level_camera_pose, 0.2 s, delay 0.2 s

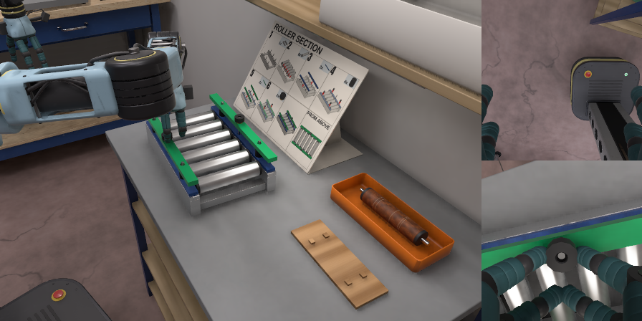R -163 560 877, 0 100 0, -23 0 97, 19, tips 19 -18 130, 19 18 130, -19 6 127, -19 -5 127. L -612 489 1149, 0 100 0, 71 0 -71, 112, tips 19 66 131, 19 -66 131, -19 -66 131, -19 66 131. Base. Camera 1482, 0 59 81, 100 0 0
R459640469500600500477500597019t500500500i500500500m500500500r500500500 L347622537500600500571500429112t500500500i500500500m500500500r500500500 B500500500

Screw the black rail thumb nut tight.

R458640465500600500579500561005t500514495i500476489m500490495r500511495
